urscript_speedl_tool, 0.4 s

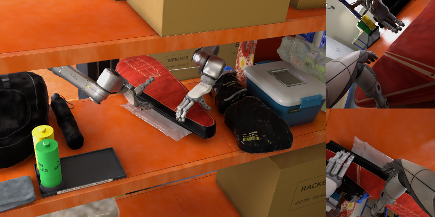R -1 917 1508, 79 5 62, -4 100 -3, 104, tips 9 -10 133, 25 121 130, 7 125 133, -12 123 129. L 185 993 1462, 8 98 -16, 80 3 60, 104, tips 6 32 121, 25 -132 121, 7 -133 122, -11 -133 118. Base. Camera 1064, 3 55 83, 100 -5 0

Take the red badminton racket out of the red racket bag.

speedl(in_tool([-0.018, 0.031, 0.013, -0.01, 0.03, 0.00]), a=5) # right
rq_move(0) # right
set_thumb([0.000, 0.000, 0.000]) # right
set_index([0.000, 0.000, 0.000]) # right
set_middle([0.000, 0.000, 0.000]) # right
set_ring([0.000, 0.000, 0.000]) # right
speedl(in_tool([0.002, 0.000, 0.001, 0.00, 0.00, 0.00]), a=5) # left
rq_move(0) # left
set_thumb([0.000, 0.000, 0.000]) # left
set_index([0.000, 0.000, 0.000]) # left
set_middle([0.000, 0.000, 0.000]) # left
set_ring([0.000, 0.000, 0.000]) # left
set_base([0.000, 0.000, 0.000])
